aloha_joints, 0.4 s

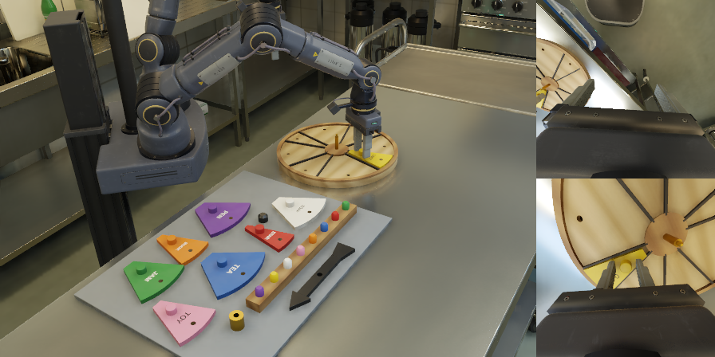R joints 7 52 4 70 -27 59 -4, 593 -258 891, 0 0 -100, -23 97 0, 36. L joints -28 19 -5 100 -18 71 30, 413 114 1078, 0 0 -100, 0 100 0, 110. Torso joints 537. Base. Camera 147 -1597 1666, 11 85 -52, 98 -17 -6
[-0.493, 0.331, -0.093, 1.737, -0.310, 1.232, 0.530, 1.00, 0.119, 0.905, 0.066, 1.218, -0.467, 1.036, -0.063, 0.33, 0.537, 0.000, 0.000, 0.000]

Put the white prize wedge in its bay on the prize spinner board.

[-0.493, 0.331, -0.093, 1.738, -0.310, 1.231, 0.530, 1.00, 0.155, 0.757, 0.110, 1.313, -0.479, 1.096, -0.125, 0.33, 0.537, 0.000, 0.000, 0.001]
